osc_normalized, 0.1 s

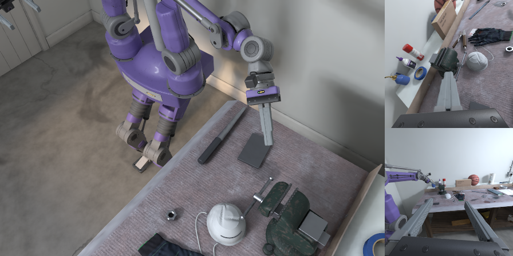R 340 -76 366, 6 99 -11, 99 -8 -14, 80. L 180 677 226, 54 59 -60, 44 -81 -40, 0. Camera 697 838 956, -47 -38 -80, -62 78 -1

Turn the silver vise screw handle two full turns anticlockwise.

[0.000, 0.000, 0.000, 0.000, 0.000, 0.000, -1.00, 0.112, 0.042, -0.075, 0.072, 0.073, 0.029, 1.00]
